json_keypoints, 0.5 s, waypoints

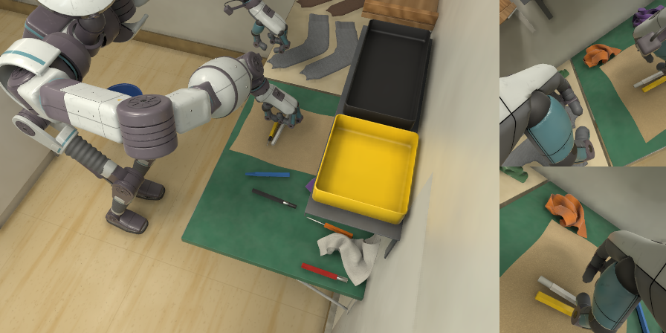R 729 79 846, 0 0 -100, 100 -4 0, 9, tips 24 37 133, 26 79 136, 9 54 93. L 621 291 956, 1 0 -100, -100 1 -1, 11, tips 24 -36 133, 26 -80 135, 9 -54 93. Base. Camera 931 -805 1918, -19 53 -83, 95 32 -1
{"right": {"points": [728.8, 78.8, 966.4, 714.1, 79.8, 846.4, 743.6, 78.5, 846.4], "thumb": [24.1, 36.8, 133.4], "index": [26.1, 79.0, 135.6], "middle": [8.6, 54.4, 92.5]}, "left": {"points": [620.6, 291.3, 1076.0, 606.0, 290.9, 955.9, 636.5, 290.6, 956.1], "thumb": [24.3, -36.4, 133.3], "index": [26.2, -80.1, 135.0], "middle": [8.6, -54.5, 92.5]}, "base": [0.0, 0.0, 0.000]}

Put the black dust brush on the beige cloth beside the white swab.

{"right": {"points": [755.7, -25.8, 985.1, 743.5, -32.5, 864.9, 769.2, -17.1, 865.2], "thumb": [24.2, 36.9, 133.4], "index": [26.1, 79.0, 135.5], "middle": [8.6, 54.5, 92.0]}, "left": {"points": [620.5, 291.0, 1076.4, 605.9, 290.7, 956.3, 636.5, 290.4, 956.5], "thumb": [24.4, -36.5, 133.3], "index": [26.2, -80.1, 134.9], "middle": [8.6, -54.2, 92.5]}, "base": [0.2, 0.1, 0.000]}
